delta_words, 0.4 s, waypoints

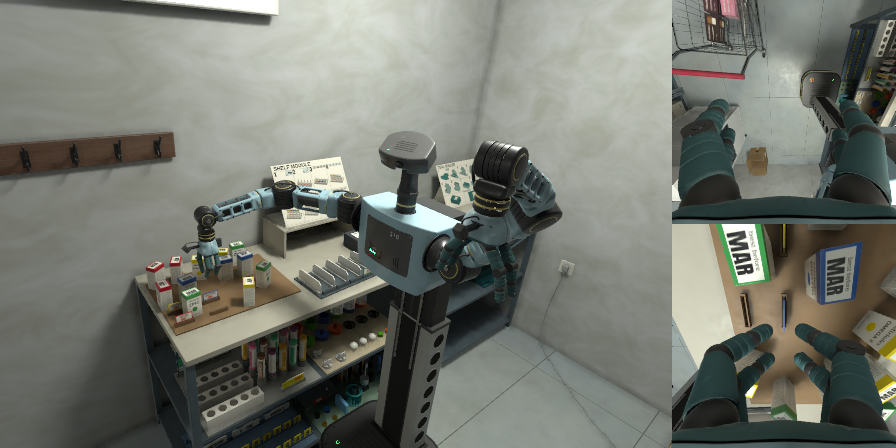R -429 820 1351, 0 100 0, -62 0 78, 22, tips 19 -19 131, 19 19 131, -19 19 131, -19 -19 131. L 285 387 668, 0 100 0, -61 0 79, 112, tips 19 66 131, 19 -66 131, -19 -66 131, -19 66 131. Base. Camera 969, 3 40 91, 100 -6 0

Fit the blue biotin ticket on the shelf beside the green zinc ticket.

R left 1 down 71 near 1 tipaway 0 open 1t500499500i500500500m500501500r500500500 L away 1 tipaway 0 B500500500
